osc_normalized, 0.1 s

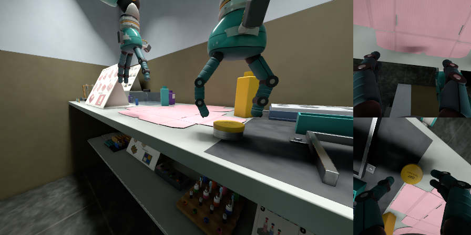R 393 117 55, 0 0 -100, -51 86 0, 77, tips 0 -48 146, 12 46 147, -12 46 147. L 407 451 135, 0 0 -100, 0 -100 0, 126, tips 0 75 145, 12 -74 147, -12 -74 147. Base. Head 39 12. Camera 159 58 83, 77 61 -20, 62 -78 0

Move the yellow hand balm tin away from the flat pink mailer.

[0.001, 0.000, -0.047, 0.000, 0.000, 0.000, -0.14, 0.000, -0.010, -0.001, 0.000, 0.006, 0.000, 0.000, 0.006, 0.000, 0.000, 0.000, 0.000, 0.000, 0.000, 0.000, -1.00, 0.000, 0.000, 0.000, 0.000, 0.000, 0.000, 0.000, 0.000, 0.000, 0.000, 0.000, 0.000, 0.000, 0.000]
